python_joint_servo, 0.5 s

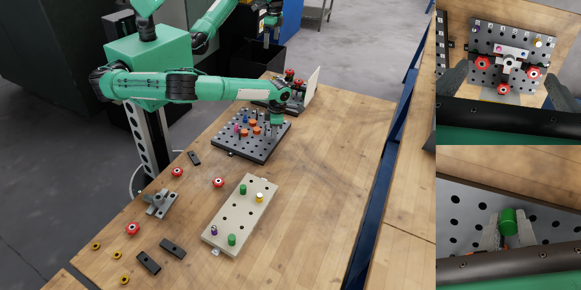R joints 105 -7 -116 64 -63 73 29, 633 132 55, 0 0 -100, 56 -83 0, 23. L joints 12 114 10 117 122 -97 39, 386 453 286, 0 -1 -100, -18 98 0, 110. Torso joints 569. Base. Camera 1070 -683 824, -50 54 -67, 75 66 -4
right.servo_j([1.835, -0.127, -2.023, 1.109, -1.101, 1.272, 0.513])
right.gripper.move(0.023)
left.servo_j([0.210, 1.996, 0.169, 2.046, 2.127, -1.701, 0.684])
left.gripper.move(0.110)
torso.move(0.569)
base.move(0.000, 0.000, 0.000)

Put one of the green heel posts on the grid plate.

right.servo_j([1.822, -0.129, -2.031, 1.107, -1.110, 1.259, 0.514])
right.gripper.move(0.000)
